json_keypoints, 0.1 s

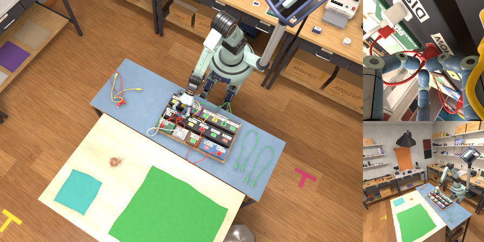R 504 -59 84, 73 3 -68, -32 90 -29, 10, tips 0 -14 132, 10 6 131, -11 7 132. Base. Camera 1087 271 1626, -33 -18 -92, -52 85 2
{"arm": {"points": [416.0, -62.8, 165.4, 508.5, -72.3, 88.0, 498.9, -45.1, 79.1], "thumb": [0.0, -14.4, 132.5], "index": [10.0, 5.7, 130.8], "middle": [-11.3, 6.9, 131.6]}, "base": [0.0, 0.0, 0.000]}

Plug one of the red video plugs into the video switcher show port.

{"arm": {"points": [408.7, -63.0, 174.8, 503.7, -79.3, 99.7, 489.3, -38.3, 86.4], "thumb": [0.0, -21.4, 132.9], "index": [17.0, 9.5, 132.4], "middle": [-18.9, 10.5, 132.3]}, "base": [0.0, 0.1, 0.000]}
